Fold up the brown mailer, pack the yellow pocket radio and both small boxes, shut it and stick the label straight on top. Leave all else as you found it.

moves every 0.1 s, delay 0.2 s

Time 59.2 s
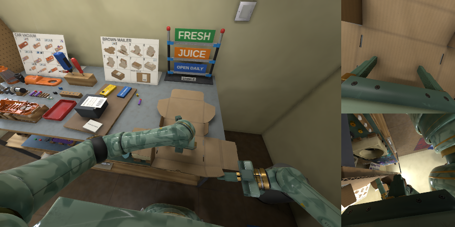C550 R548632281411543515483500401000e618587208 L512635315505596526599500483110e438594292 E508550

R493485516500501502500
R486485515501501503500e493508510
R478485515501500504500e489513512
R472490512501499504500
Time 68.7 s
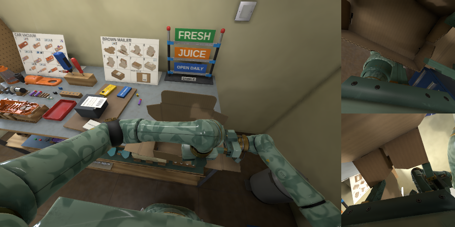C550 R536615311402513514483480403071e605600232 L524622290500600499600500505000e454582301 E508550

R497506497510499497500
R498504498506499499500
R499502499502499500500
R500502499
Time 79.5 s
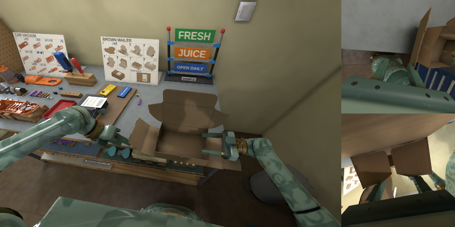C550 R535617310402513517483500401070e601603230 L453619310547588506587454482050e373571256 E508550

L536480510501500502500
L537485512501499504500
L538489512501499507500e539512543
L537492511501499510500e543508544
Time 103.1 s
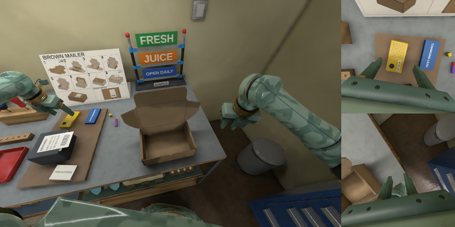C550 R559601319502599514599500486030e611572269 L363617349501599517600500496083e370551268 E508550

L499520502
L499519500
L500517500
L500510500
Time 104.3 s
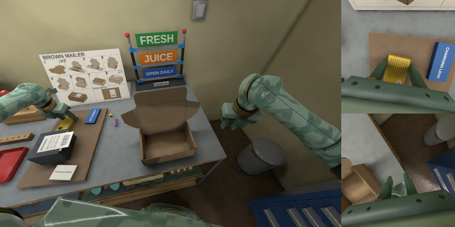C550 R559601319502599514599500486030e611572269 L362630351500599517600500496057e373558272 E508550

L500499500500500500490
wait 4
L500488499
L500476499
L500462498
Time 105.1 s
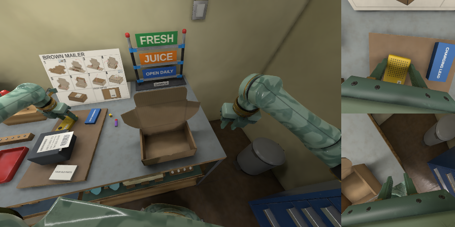C550 R559601319502599514599500486030e611572269 L362630351500599517600500496057e373558272 E508550

L501452498
L501442499
L501436500
L500433500
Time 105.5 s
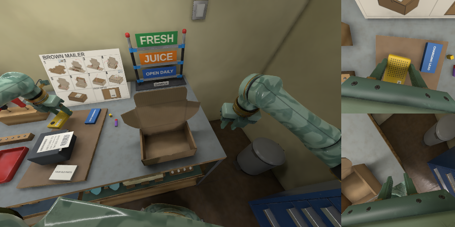C550 R559601319502599514599500486030e611572269 L362618351500598517600500497057e370552269 E508550

L500433500
L500434500500501499500
L501434500
L501438500
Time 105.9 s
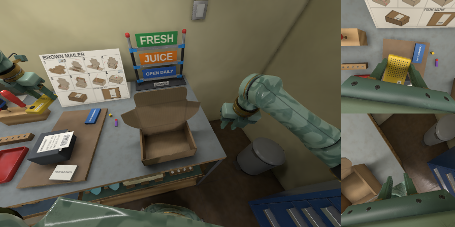C550 R559601319502599514599500486030e611572269 L362587351500598518600500497057e369544270 E508550

L502444500
L506453498
L512460496
L521468494500499500500e501483502
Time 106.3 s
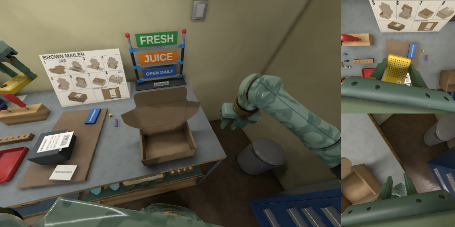C550 R559601319502599514599500486030e611572269 L362560351501598518600499496057e372538277 E508550

L528475492499498500500e498482496
L534484489499498500500e495486490
Re500499500 L541491487500498499500e495489489
L550496484499497499500
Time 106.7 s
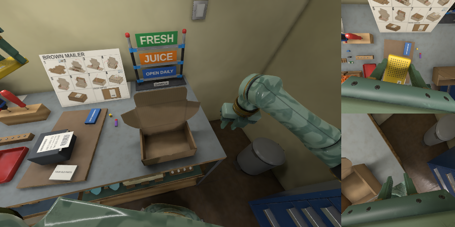C550 R559601319502599514599500486030e611572269 L370546348500598518600500498057e373531277 E508550

L559498481499496499500
L564500480499496499500
L565501480499497499500
L565501479499497499500
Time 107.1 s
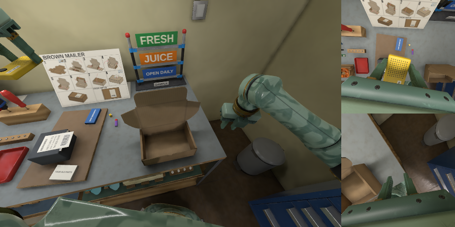C550 R559601320502599514599500486030e611572269 L388544343499598518600501502057e371528274 E508550

L564501479499497499500e511483513
L565501479499497499500e515483519
L564501479499497500500e521483525
L565503479499497500500e526481528
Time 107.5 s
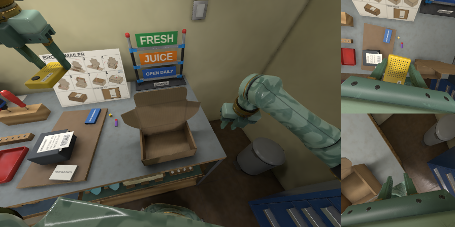C550 R559601319502599514599500486030e611572269 L419544333498598518600500508057e374523277 E508550

L565503480499496499500
L565502481499497499500
L565503481500497499500
L564504482500497499500
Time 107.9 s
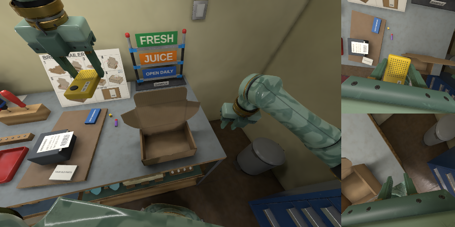C550 R559601320502599514599500486030e611572269 L447546325497598517599501514057e385515289 E508550

L561504483500498499500e550485526
L551505486500498499500
L542509488
L534517490500499499500
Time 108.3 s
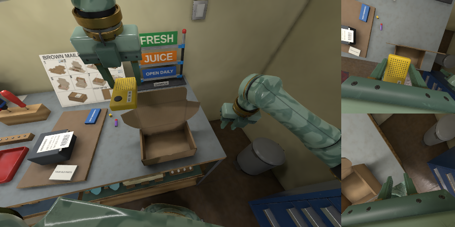C550 R559601319502599514599500486030e611572269 L471547318496598517598501518057e405506301 E508550

L527524492500499499500
L518530495499499499500e515518513
L509536498e508526513
L501544500e502532511
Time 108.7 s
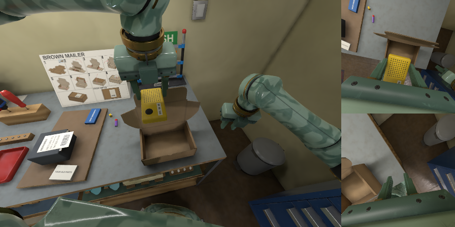C550 R559601319502599514599500486030e611572269 L489555313496598517598501521057e419505307 E508550

L497550500e497538510
L494557501e495543508
L493558502e494545505
L492561501e493548502
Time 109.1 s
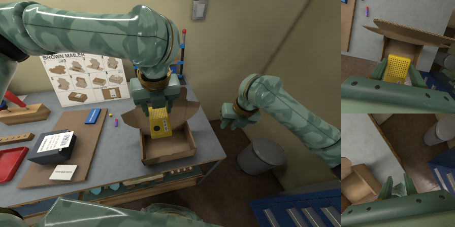C550 R559601320502599514599500486030e611572269 L491570313496599517598500521057e420519312 E508550

L493559502501500500500e494546500
L495556501e495545497
L496554500
L498551500
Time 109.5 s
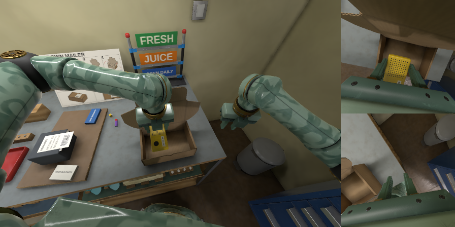C550 R559601320502599514599500486030e611572269 L488597314496599516598500521057e418539313 E508550

L499549499e499540490
L500541499e499536490
L499535499
L499525500
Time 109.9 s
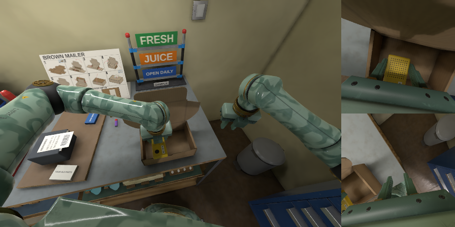C550 R559601320502599514599500486030e611572269 L487622315496599516598500521057e417556310 E508550

L500514500
L500509500
hold
hold
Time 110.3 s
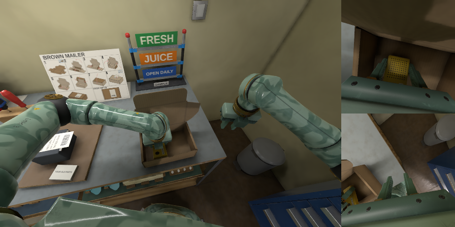C550 R559601320502599514599500486030e611572270 L487631315496598518598500521057e417564309 E508550

hold
L499505502
L498502505499500500500
L498499509504500501500
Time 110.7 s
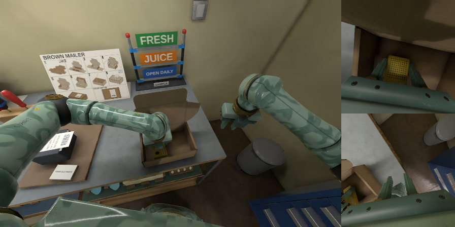C550 R559601320502599514599500486030e611572270 L487631315496598519598500521057e418564309 E508550

L497497510509500502500
L498498507513500503500
L499500505514500504500
L499503502514500504500
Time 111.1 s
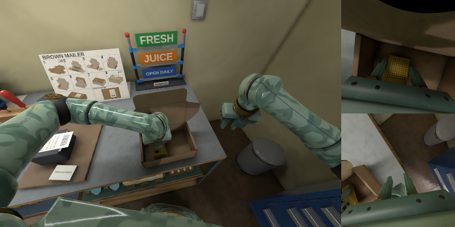C550 R559601319502599514599500486030e611572269 L486631317495597522598500521057e417563308 E508550

L499504501513500503500
L500503501512500503500
L500502500509500503500
L500502499505500501500
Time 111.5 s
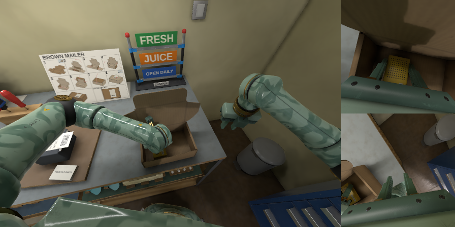C550 R559601319502599514599500486030e611572269 L485632319490589544598500522057e421565309 E508550

L500501499
hold
hold
L500501499499500501520
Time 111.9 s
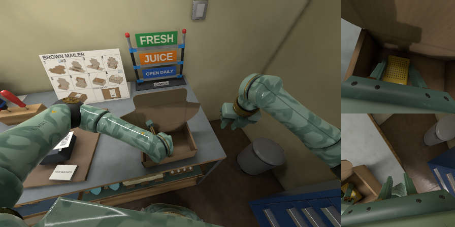C550 R559601319502599514599500486030e611572269 L485633319489584552598500522057e424567308 E508550

hold
hold
hold
L500498500499500499500
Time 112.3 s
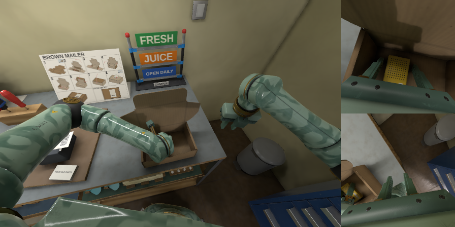C550 R559601319502599514599500486030e611572269 L485633319488585552598501522077e424567308 E508550

L500489497493500498500
L501478493487499497500
L502465490482499495500
L502457487478499494500
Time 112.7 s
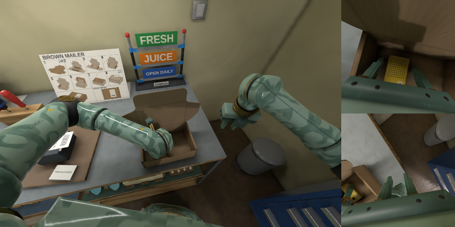C550 R559601319502599514599500486030e611572269 L485630318489588546598500522077e423566309 E508550

L501455487479499495500
L501456488483500496500
L499464491488500497500
L495472494493500499500
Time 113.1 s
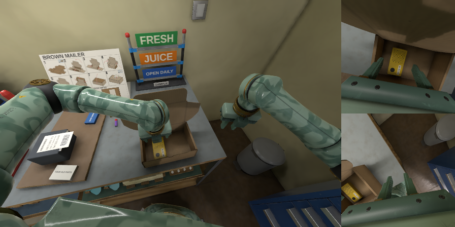C550 R559601319502599514599500486030e611572269 L486612313496598518597500523077e417553311 E508550

L487482495497501500500
L477490495498502500500
L465495494498503500500
L454498494497504499500
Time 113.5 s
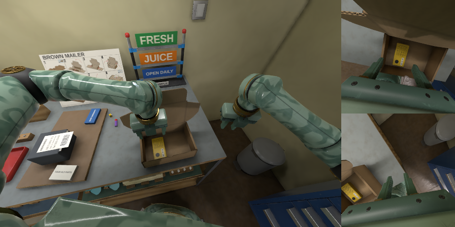C550 R559601319502599514599500486030e611572269 L483602311498599510598500522077e412544311 E508550

L444500496497504499500e446503462
L437500499498504500500e443502452
L434500501498504501500
L434501505498503501500
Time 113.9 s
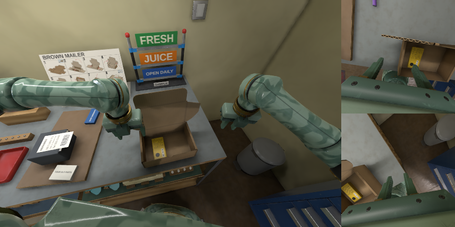C550 R559601319502599514599500486030e611572269 L464601309500600507599499517077e392544299 E508550

L436501513498503500500
L440501522498503500500
L446501532
L452502541500502501500
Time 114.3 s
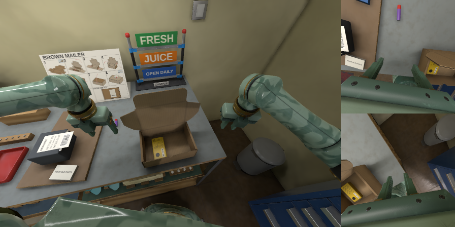C550 R559601320502599514599500486030e611572269 L433601313501600503599499511077e372542276 E508550

L456502546499502501500
L459502548499502501500
L461502549500502500500
L462502547
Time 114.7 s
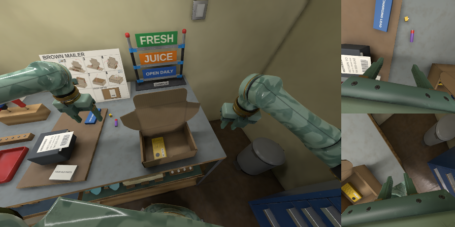C550 R559601319502599514599500486030e611572269 L414602328500600501600500508077e369541270 E508550

L466503541500501501500
L473505534
L480509527501501501500
L485514519501501501500
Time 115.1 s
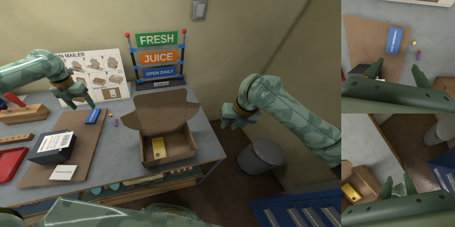C550 R559601319502599514599500486030e611572269 L396603350501600499600499505077e374543279 E508550

L491518511
L497521506
L500522502
L500520500
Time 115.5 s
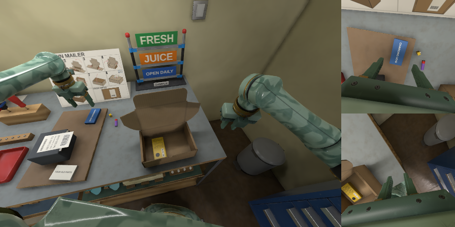C550 R559601319502599514599500486030e611572269 L390610357501600499600499504077e379547285 E508550

L500513499
hold
hold
hold
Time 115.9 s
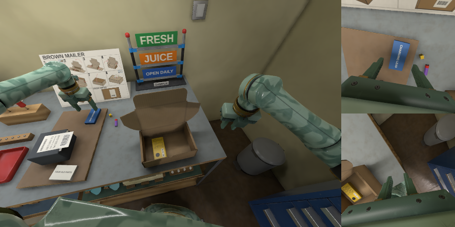C550 R559601319502599514599500486030e611572269 L390617357500600500600500504077e380550286 E508550

L500508500
L500517500
L500520499
L501520499
L500520499
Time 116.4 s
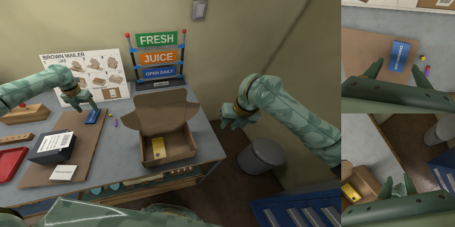C550 R559601319502599514599500486030e611572269 L390621357500600500600500504077e381551287 E508550

L500519499e504504503
L500511499
L500502500
hold
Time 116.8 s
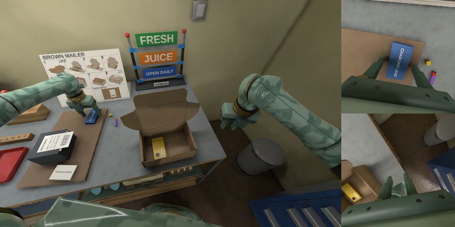C550 R559601319502599514599500486030e611572269 L390629357500600500600500504077e382554288 E508550

hold
L500500499500500500460
L500500499500500500460
L500499500500500500460
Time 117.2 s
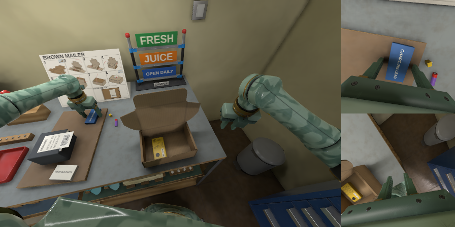C550 R559601320502599514599500486030e611572269 L391631357500600500600500504076e383555288 E508550

L500499500500500500490
L500499500500500500490
L500499499500500500490
hold
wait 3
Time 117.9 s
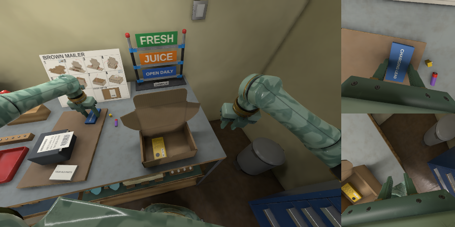C550 R559601320502599514599500486030e611572269 L391631357500600500600500504050e383555288 E508550

hold
L500486500
L500471500
L501463500
L501460499
L500456500
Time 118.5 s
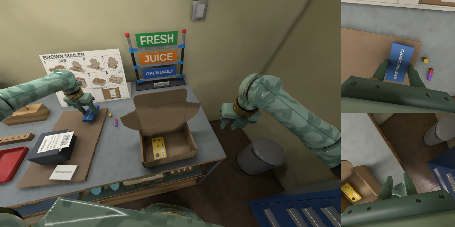C550 R559601320502599514599500486030e611572269 L390623357500600500600500504050e381552287 E508550

L500455500
L500471499
L500490499
L500499500
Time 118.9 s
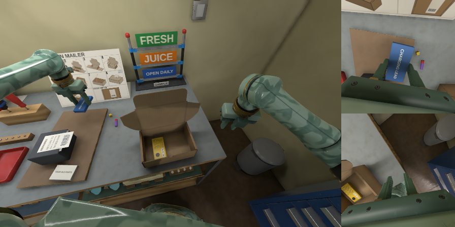C550 R559601320502599514599500486030e611572269 L390606357500600500600500504050e378545285 E508550

hold
hold
B497495509
B491487525
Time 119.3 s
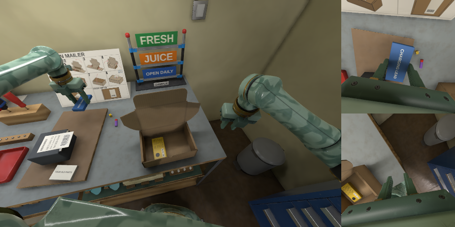C550 R559601320502599514599500486030e611572269 L391604357500600500600500504050e378545285 E508550

B485479541
B481472553
B479467562
B478465566
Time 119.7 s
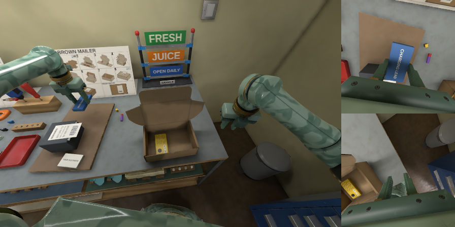C550 R559601320502599514599500486030e611572268 L391604357500600500600500504050e379545289 E508550

B479467562
B481471555
B485478542
B490486527
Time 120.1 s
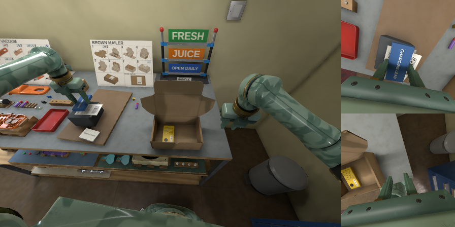C550 R559601320502599514599500486030e611572269 L390604357500600500600500504050e379545289 E508550

hold
hold
hold
hold
